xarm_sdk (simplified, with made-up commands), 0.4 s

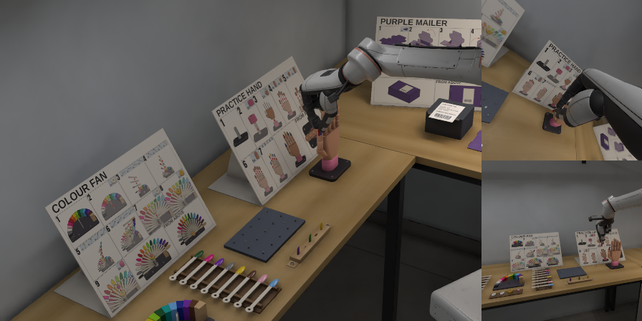R 608 212 241, 17 -11 -98, 96 26 14, 0, tips 22 57 176, 24 76 177, 9 64 89, -15 61 80, -31 59 72. Base. Camera -857 1221 1200, 76 -40 -51, -49 -87 -6
arm.set_servo_cartesian([608.2, 212.1, 240.6, 171.8, 8.6, 103.7])
arm.set_gripper_position(0)
arm.move_thumb(21.8, 56.7, 175.6)
arm.move_index(23.8, 76.0, 177.4)
arm.move_middle(9.2, 64.1, 88.6)
arm.move_ring(-14.7, 61.0, 79.6)
arm.move_little(-31.2, 59.1, 72.1)
base.move(0.0, 0.0, 0.0)

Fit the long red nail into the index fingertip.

arm.set_servo_cartesian([675.8, 147.7, 262.8, 171.3, 8.4, 102.9])
arm.move_thumb(22.6, 64.8, 172.9)
arm.move_index(25.0, 68.1, 174.5)
arm.move_middle(9.2, 64.0, 88.4)
arm.move_ring(-15.1, 61.5, 79.2)
arm.move_little(-30.2, 58.2, 72.9)
base.move(0.1, 0.0, 0.0)
